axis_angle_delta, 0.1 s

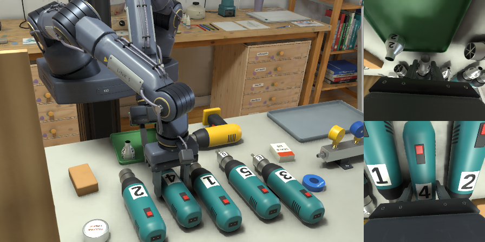R 666 -113 26, -1 0 -100, -12 -99 0, 54. L 534 -85 42, 53 -15 -83, 28 96 0, 35. Camera 1245 -460 574, -74 47 -48, 52 85 4

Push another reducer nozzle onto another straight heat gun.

right position: 0.0 0.0 -0.2; rotation: 0.13 -0.99 0.02 0.3; gripper: 4.0
left position: 0.5 -0.5 -0.9; rotation: -0.98 -0.20 -0.08 0.2; gripper: 2.0
